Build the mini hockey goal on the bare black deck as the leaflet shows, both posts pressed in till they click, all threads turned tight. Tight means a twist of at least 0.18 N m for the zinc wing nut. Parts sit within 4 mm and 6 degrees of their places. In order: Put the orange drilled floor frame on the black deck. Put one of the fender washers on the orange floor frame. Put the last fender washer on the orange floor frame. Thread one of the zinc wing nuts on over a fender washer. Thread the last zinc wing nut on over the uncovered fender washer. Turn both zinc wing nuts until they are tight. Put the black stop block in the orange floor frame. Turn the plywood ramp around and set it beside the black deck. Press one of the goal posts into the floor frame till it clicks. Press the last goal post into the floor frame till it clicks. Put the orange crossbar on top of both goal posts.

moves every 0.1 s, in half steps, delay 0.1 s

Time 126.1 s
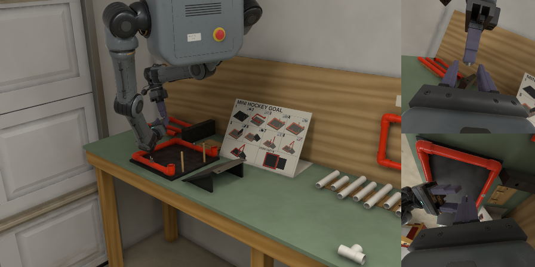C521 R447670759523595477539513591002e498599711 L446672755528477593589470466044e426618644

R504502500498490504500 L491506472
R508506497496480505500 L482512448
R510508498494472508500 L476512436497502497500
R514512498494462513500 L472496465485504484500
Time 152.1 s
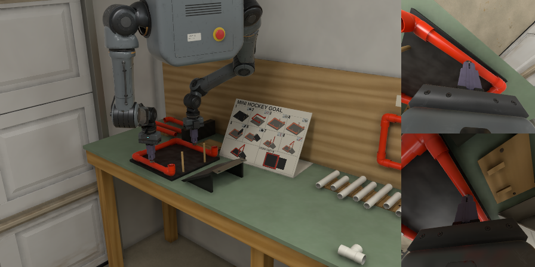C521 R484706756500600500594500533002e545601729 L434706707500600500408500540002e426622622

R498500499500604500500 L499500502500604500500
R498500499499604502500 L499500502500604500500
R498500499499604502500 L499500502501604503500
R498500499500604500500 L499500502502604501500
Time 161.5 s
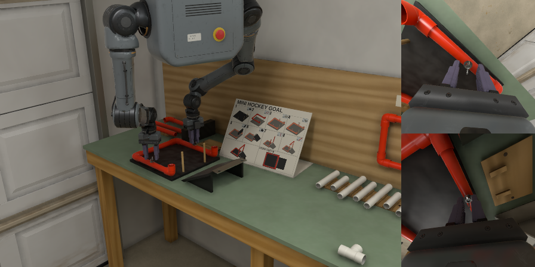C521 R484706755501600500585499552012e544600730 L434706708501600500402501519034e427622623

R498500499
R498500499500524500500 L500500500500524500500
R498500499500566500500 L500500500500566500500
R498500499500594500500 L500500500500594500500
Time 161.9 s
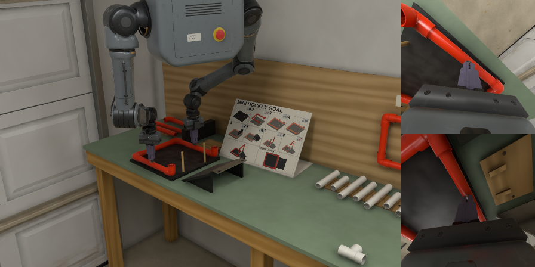C521 R484706756500600500591500541002e545600730 L434706707500600500405500532002e426622622

R498500499500602500500 L499500502500602500500
R498500499499604502500e501528463 L499500502499604502500
R498500499499604502500 L499500502502604501500
R498500499500604500500 L499500502502604501500e459488527
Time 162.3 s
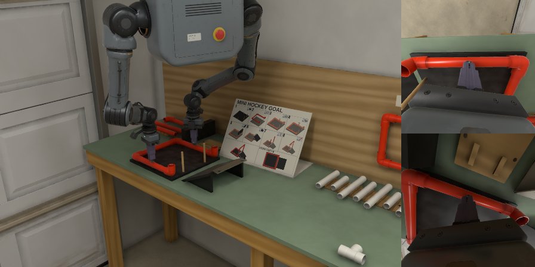C521 R484706756500600500594500466002e545605724 L434706707500600500455500589002e419621627

R498500499500604500500 L499500502499604502500
R497500501499604502500 L499500502500604500500
R497500501499604502500 L499500502502604501500
R497500501500604500500 L499500502502604501500
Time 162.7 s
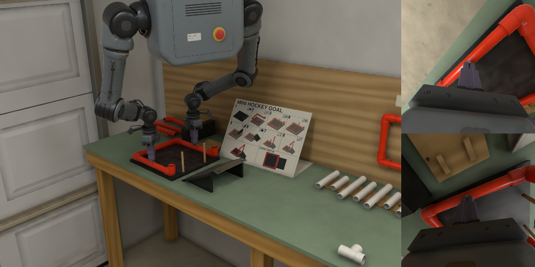C521 R484706756500600500542500409002e545610715 L434706707501600500531500595002e409617634

R497500501500604500500 L499500502502602501500
R497500501502604501500 L499500502502602501500
R497500501502604501500 L499500502502602501500e469476534
R497500501499604502500 L499500502502602501500
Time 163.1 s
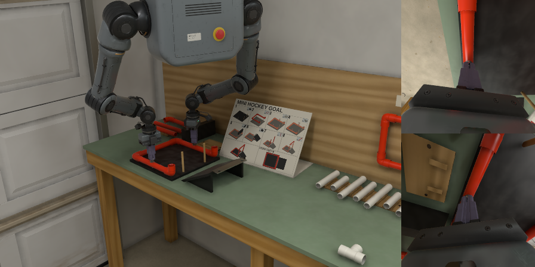C521 R484706755501600500475500403002e543615705 L434706707501600500584500554002e400612642

R497500501499604502500 L499500502502604501500
R498500499500580500500 L500500500502580501500
R498500499500538500500 L500500500502536501500
hold
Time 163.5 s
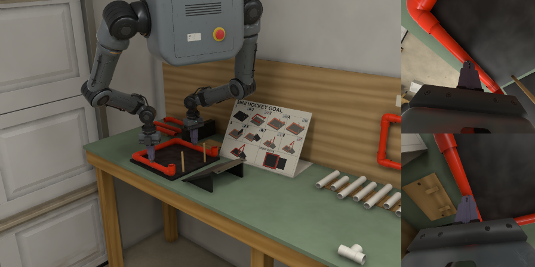C521 R484706755501600500416501446002e540619696 L434706707500600499598500482002e395606650

hold
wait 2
R498500499499500502539 L500500500500500500539
hold
hold
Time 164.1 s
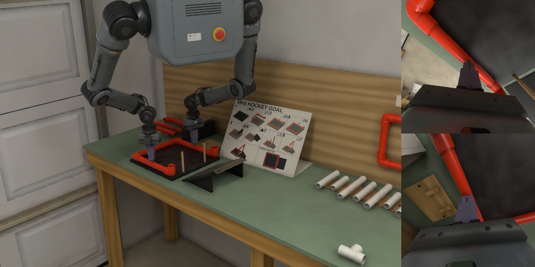C521 R484706755500600500415500447002e540619696 L434706707500600500598500481002e395606650

hold
hold
hold
hold
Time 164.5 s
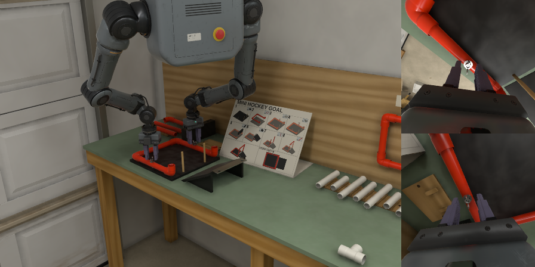C521 R484706755500600500415500447041e540619695 L434706707500600500598500481040e395606650

hold
R500500500502476501500 L499500502500476500500
R499500502502436501500 L499500502500436500500
R501500503501408498500 L502500501500408500500e524528462
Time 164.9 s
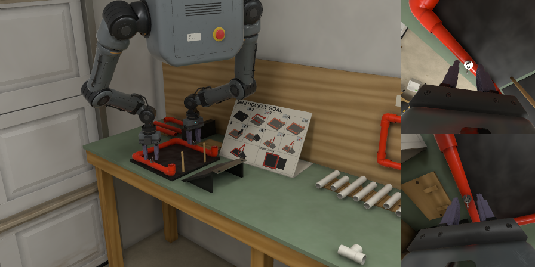C521 R484706755499600500424500435041e540619696 L434706708500600500600500495041e395607649

R501498503501398498500 L502500501502398501500
R501500498498398499500 L501500498502398501500
R500500500498398499500 L500500500500398500500
R500500500500398500500 L497500501500398500500
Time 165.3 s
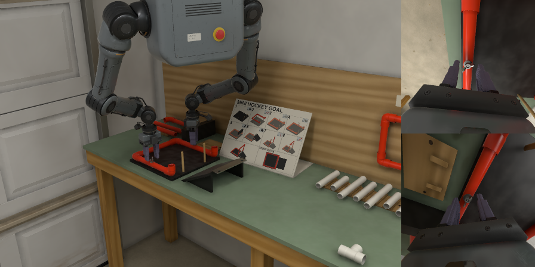C521 R484706755500600500491500400041e544615706 L434706707500600500575500566041e401613641

R502500501500398500500 L500502500500398500500
R501500498498400499500 L503502499500398500500e546522457
R500500500498400499500 L500500500500398500500
R500500500500398500500 L500500500500398500500
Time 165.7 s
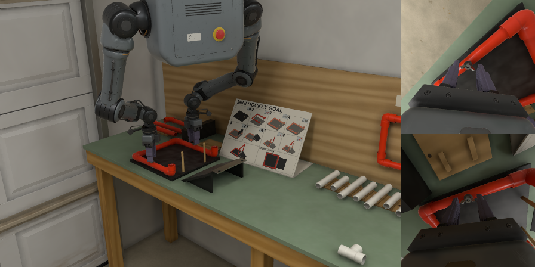C521 R484706755500600500564500423041e545610716 L434706708500600500506500600041e410618633

R500500500499398502500 L499500502502398501500
R500500500500398500500 L500500500502400501500
R499500502500398500500e496480527 L500500500500400500500
R499498502500398500460 L500500500500398500460
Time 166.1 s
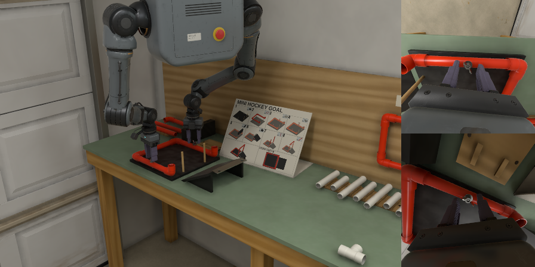C521 R484706755500600501600500491041e545604725 L434706707500600500433500575041e419621626

R500498500500398500500 L502500501500398500500
R500500500500422500500 L500500500500424500500
R500500500500464500500 L499498502500464500500
L500498500
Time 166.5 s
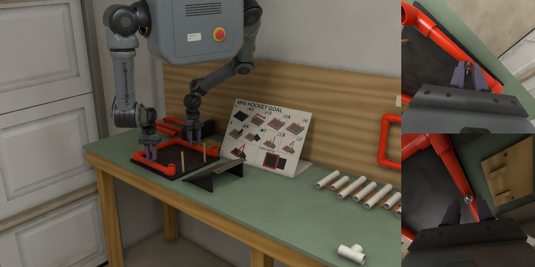C521 R484706756500600500587500550038e545600730 L434706707501600500403501522021e427622622

L500500500
R500500500500524500500 L500500500501526503500
R498500499500566500500 L500500500501568503500
R498500499500594500500 L500500500500594500500
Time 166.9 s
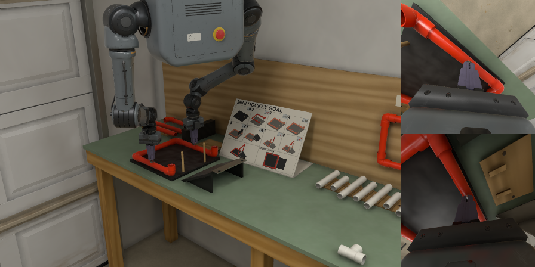C521 R484706756500600501591500541002e545600730 L434706708500600500405500532002e427622623

R498500499499602502500 L500500500500602500500
R498500499499604502500 L500500500500604500500
R498500499499602502500 L499500502500604500500
R498500499500602500500 L499500502500602500500
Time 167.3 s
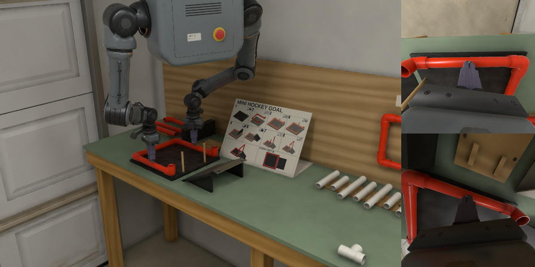C521 R484706756500600500594500465002e546605724 L434706707500600500455500589002e419621626

R498500499500602500500 L499500502502602501500
R497500501499602502500e494528455 L499500502502604501500
R497500501499602502500 L499500502500604500500
R497500501499602502500 L499500502500602500500
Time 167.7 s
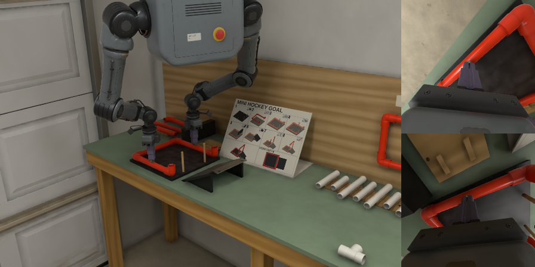C521 R484706756500600500551500414002e545610716 L434706707500600500522500598002e409617634

R497500501499604502500 L499500502502602501500
R497500501499604502500 L499500502502604501500e466478535
R497500501502602501500 L499500502502604501500
R497500501502602501500 L499500502502602501500
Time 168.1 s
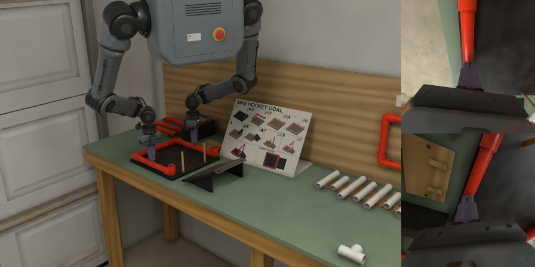C521 R484706755501600500465500406002e543615705 L434706707500600500589500545002e400612642

R497500501501602503500 L499500502502602501500
R498500499499580502500 L499500502502578501500
R498500499499538502500 L499500502502538501500
hold
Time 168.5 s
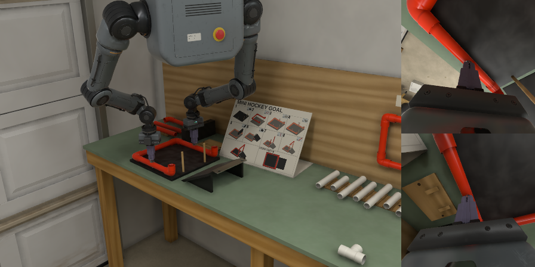C521 R484706755500600500416500446002e540619696 L434706707500600500598500482002e394606650

hold
hold
R498500499502500501500
R498500499502500501539 L499500502500500500539
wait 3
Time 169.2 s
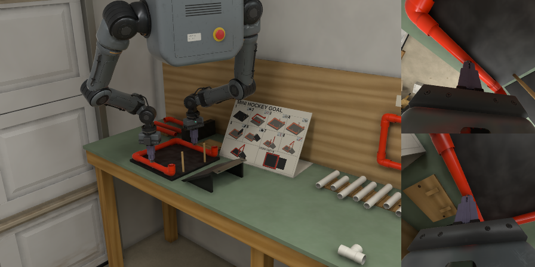C521 R484706755500600500415500447006e540619695 L434706707500600500598500481002e394606650

R499500502
R501500503
hold
hold
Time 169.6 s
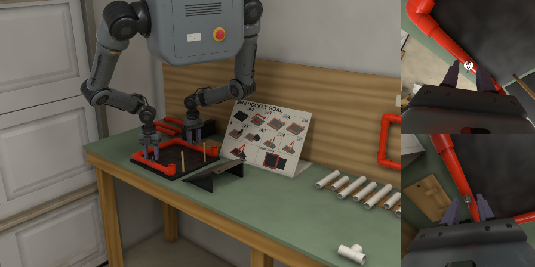C521 R484706755500600500415500447041e540619695 L434706708500600500598500481041e394606650

R500500500500476500500 L501500498500476500500
R500500500500434500500 L503500499500434500500
R502500501500406500500 L502500501500406500500e524528462
R501500503500400500500 L500502500500398500500
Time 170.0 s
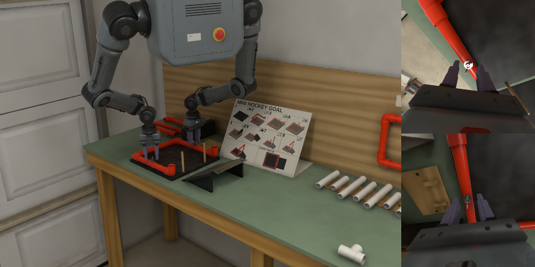C521 R484706755500600500437500422041e541618698 L434706708500600500599500513041e396608648

R500500500500398500500 L498502499500398500500
R498500499500398500500 L499500502502398501500
R500500500498398499500 L501500503502398501500
R500500500498398499500 L500500500500398500500e543524458
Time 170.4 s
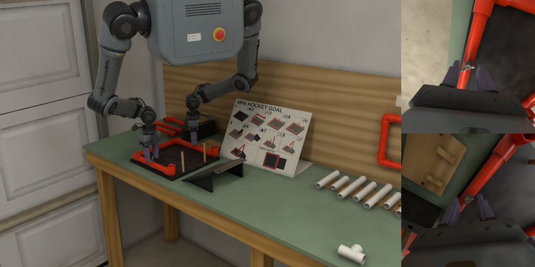C521 R484706755500600500511500401041e544614709 L434706708500600500560500580041e402614640

R499498502500400500500 L500500500500398500500
R502500501500400500500 L501500498500398500500
R500500500500398500500 L500500500500400500500
R500500500500398500500 L500500500500400500500
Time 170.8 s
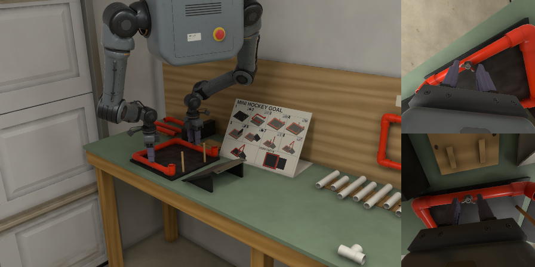C521 R484706756500600500578500437041e545608719 L434706708500600500486500599041e412618631

R500500500500398500500 L500500500500398500500
R500500500500398500500 L500500500502398501500
R500498500500398500460 L500500500500400500460
R498498499500398500500 L502500501500400500500
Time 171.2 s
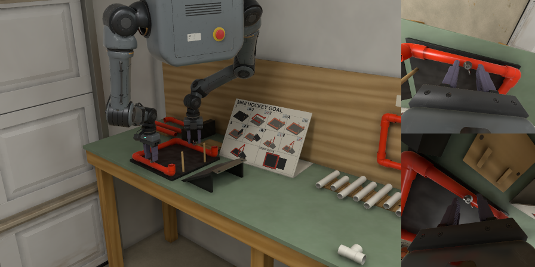C521 R484706756500600501599500511041e545603726 L434706707500600500420500560041e421621625

R499500502500422500500 L500500500499422502500
R500500500498464499500 L498500499499464502500
L499500502502492501500
R498500499500500500500
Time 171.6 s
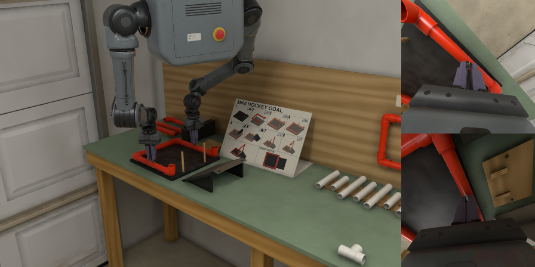C521 R484706756500600500585500553003e544599731 L434706707500600500402500518007e427622623

R498500499500524500500 L500500500500526500500
R498500499500566500500 L500500500500566500500
R498500499500594500500 L500500500500594500500
R498500499500602500500e507530466 L500500500500602500500
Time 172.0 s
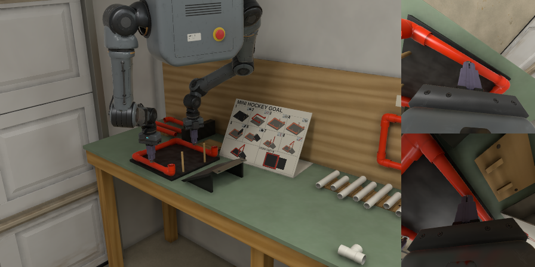C521 R484706756501600500597500524002e544600729 L434706707500600500413500549002e425622623

R498500499502604501500 L500500500500604500500
R498500499502604501500 L499500502502604501500
R497500501500604500500 L499500502502604501500
R497500501500604500500 L499500502500602500500
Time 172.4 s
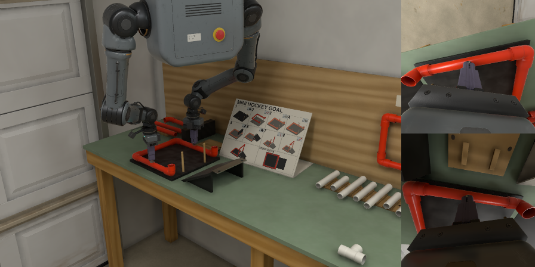C521 R484706755500600500586500448002e545606722 L434706707500600500473500596002e416620628

R497500501502604501500 L499500502500602500500
R497500501502604501500 L499500502502604501500
R497500501500604500500 L499500502502604501500
R497500501500604500500 L499500502500602500500e466476535
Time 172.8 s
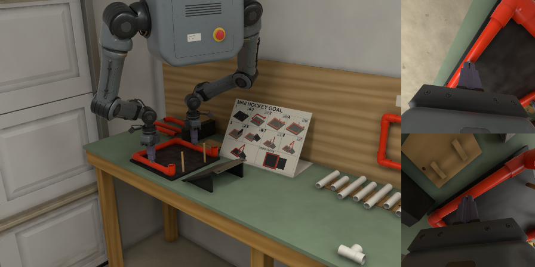C521 R484706755500600500524500403002e545611714 L434706707500600500550500587002e406616636

R497500501500604500500 L499500502500602500500
R497500501500604500500 L501500503502602501500
R497500501500604500500 L501500503502602501500
R497500501500602500500 L501500503502602501500
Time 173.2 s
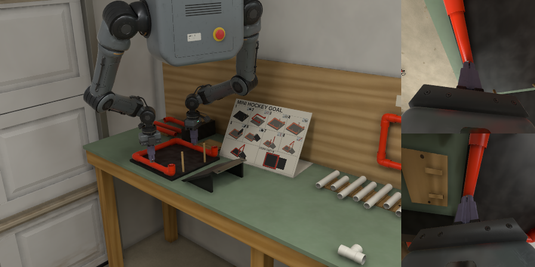C521 R484706755500600500448500415002e543616704 L434706707500600500596500527002e398610645

R497500501500580500500 L500500500500580500500
R500500500499540502500 L500500500500538500500
hold
hold
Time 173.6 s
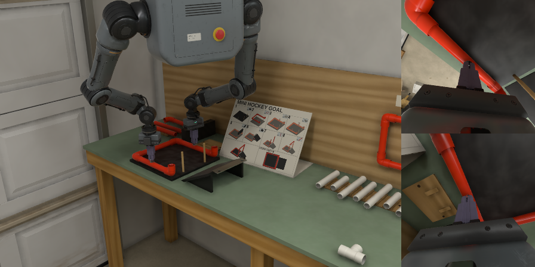C521 R484706755500600500415500447002e540619696 L434706707500600500598500481002e394606651

R499500502500500500539 L500500500500498500539
hold
hold
hold
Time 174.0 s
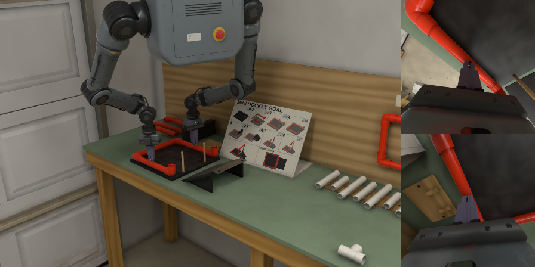C521 R484706756500600500415500447010e540619696 L434706707500600500598500481002e394606651

hold
hold
hold
hold
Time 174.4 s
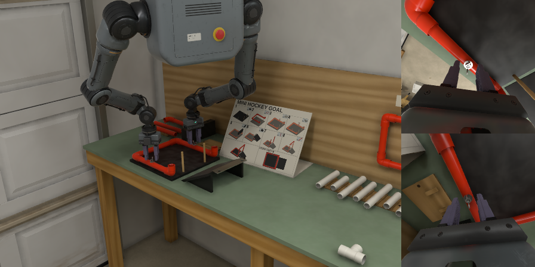C521 R484706756500600500415500447041e540619696 L434706707500600500598500481039e394606651

R500500500500492500500 L500500500500494500500
R498500499500456500500 L501500503500458500500
R500500500502418501500 L501500503500418500500e519526467
R502500501502402501500 L500500500500400500500
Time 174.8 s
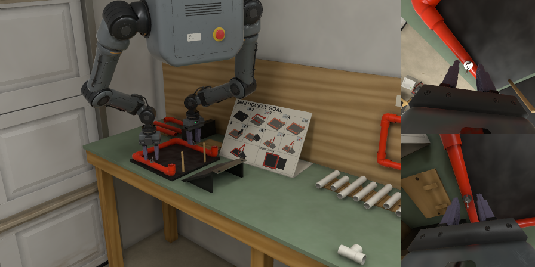C521 R483706756500600500430500429041e541618698 L434706708500600500600500504041e395607649

R501500498500398500500 L501500498500398500500
R498500499498398499500 L499500502502398501500
R499500502500398500500 L499500502502398501500
R500500500500398500500 L501500498500398500500e541524457
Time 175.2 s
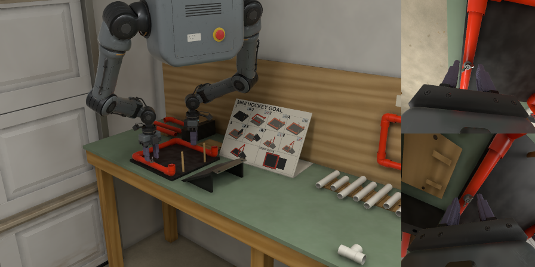C521 R484706756500600500501500400041e544614708 L434706708500600500568500573041e401613641

R503500499500400500500 L500500500500398500500
R500500500500400500500 L500500500500398500500
R500500500500398500500 L500500500500400500500
R500498500500398500500 L500500500500398500500
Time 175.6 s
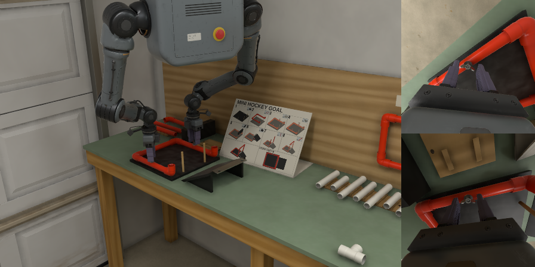C521 R484706755500600500571501430041e546608718 L434706708500600500496500600041e410618633

R500500500500398500500e497480530 L500500500500398500500
R498500499498398499500 L500500500500400500500
R500500500501398498460 L500500500502400501460
R499498502500398500500 L501500503502398501500
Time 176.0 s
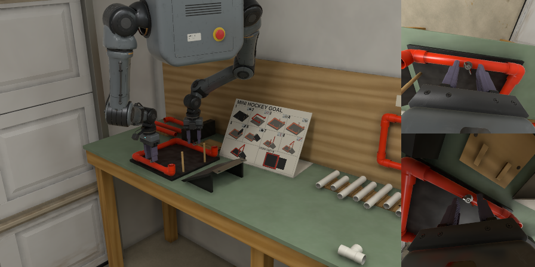C521 R484706755500600500600500501041e545603726 L434706707501600500426501568041e420621626

R500500500500406500500 L500500500500406500500
R500500500500442500500 L500500500500442500500
hold
R498500499500498500500
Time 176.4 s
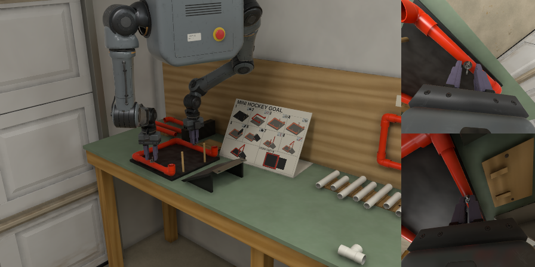C521 R484706756500600500585500553004e544599731 L434706707500600500402500518024e427622622

R498500499500508500500 L500500500500508500500
R498500499500544500500 L500500500499544502500
R498500499500582500500 L500500500499584502500
R498500499499600502500 L500500500500600500500
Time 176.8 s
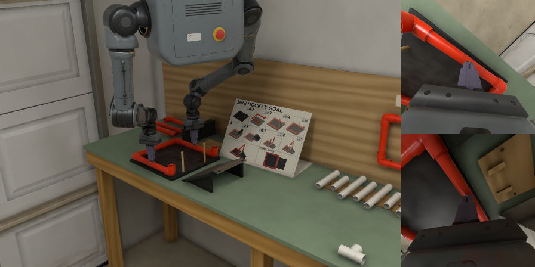C521 R484706756500600500591499541002e544600730 L434706707500600500405500532002e425622623

R498500499499604502500 L499500502500604500500
R498500499500604500500 L499500502499604502500
R497500501500602500500 L499500502499604502500
R497500501500602500500e500528461 L499500502502604501500
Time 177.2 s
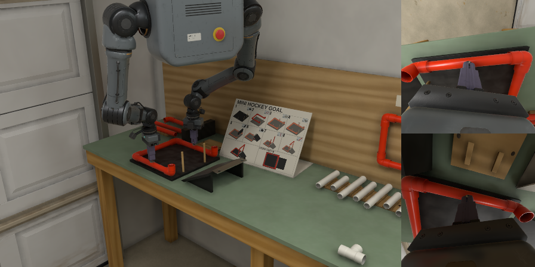C521 R484706755500600500590500456002e545605724 L434706707501600500464500593002e417620628

R497500501500602500500 L499500502502604501500
R498500499500602500500 L499500502499602502500
R498500499502602501500 L499500502499602502500
R498500499502602501500 L499500502502604501500e462476535
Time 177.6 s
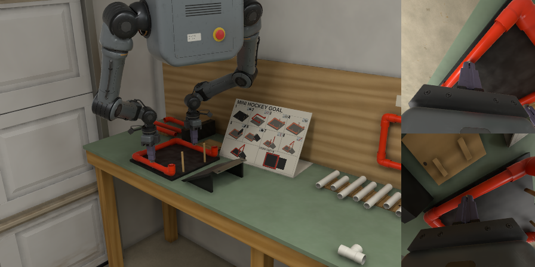C521 R484706756500600500542500409002e545611715 L434706707501600500531500595002e407616636

R498500499500604500500 L499500502502604501500
R498500499499604502500 L499500502502604501500
R498500499499602502500 L499500502502602501500
R498500499499602502500 L499500502502602501500
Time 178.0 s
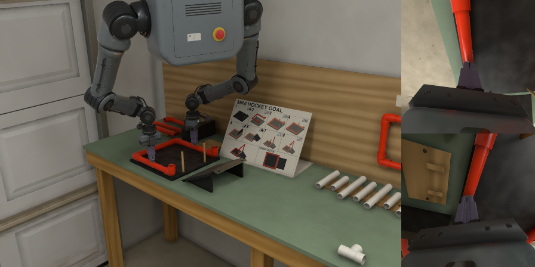C521 R484706756500600500457500410002e543615705 L434706707500600499593500536002e399611644

R498500499499596502500 L499500502502596501500
R500500500500560500500 L500500500502560501500
hold
hold
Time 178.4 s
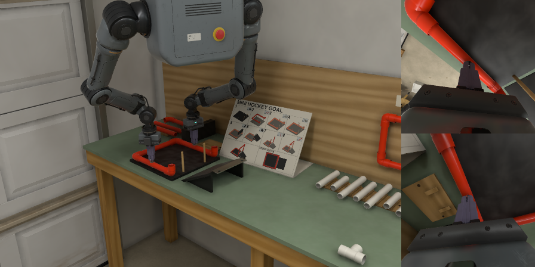C521 R484707755500600500415500447002e540618697 L434706707500600500598500481002e394605651

R500500500500500500539 L500500500503500499539
hold
hold
hold
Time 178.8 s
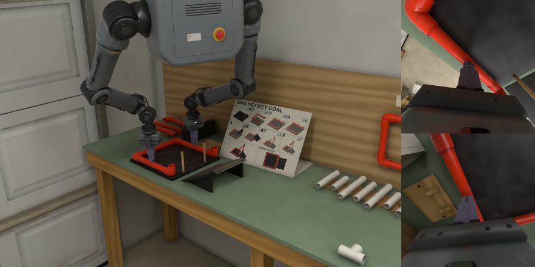C521 R484707755500600500415500447002e540619697 L434706707500600500598500481006e394605651

L500500500500500500500
hold
hold
hold
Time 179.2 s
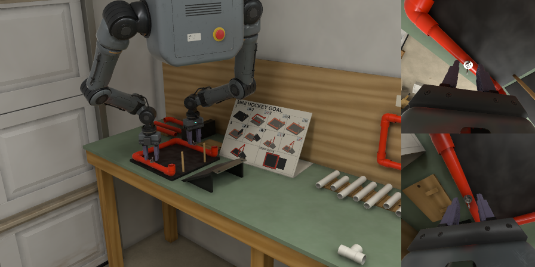C521 R484707755500600500415500447041e540619697 L434706707500600500598500481041e394605651

R498500499500494500500 L500500500500492500500
R498500499500456500500 L501500503500456500500e512516479
R499500502500418500500 L502500501500418500500
R501500503500402500500 L501500498500402500500
